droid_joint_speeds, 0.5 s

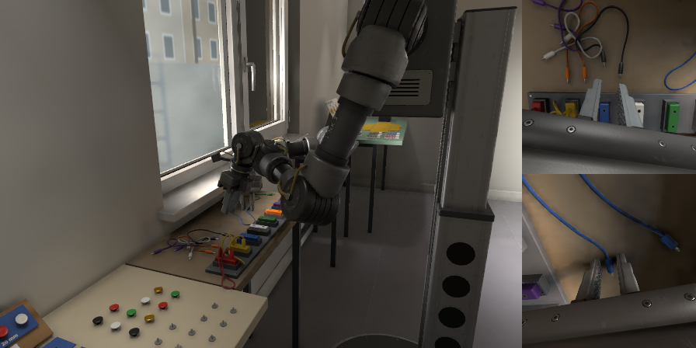R joints 27 -5 -27 63 8 -91 -82, 554 -119 753, 2 -13 -99, 99 16 0, 22. L joints 18 10 -46 103 39 -98 -6, 501 127 846, 33 3 -94, -22 -97 -10, 22. Torso joints 830. Base. Camera 19 1018 1235, 37 -89 -27, -92 -38 -2

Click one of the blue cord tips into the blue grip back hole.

[0.01, 0.00, 0.00, -0.02, 0.00, 0.01, 0.00, 0.97, 0.00, 0.00, 0.00, 0.00, 0.00, 0.00, 0.00, 0.80, 0.000, 0.000, 0.000, 0.000]
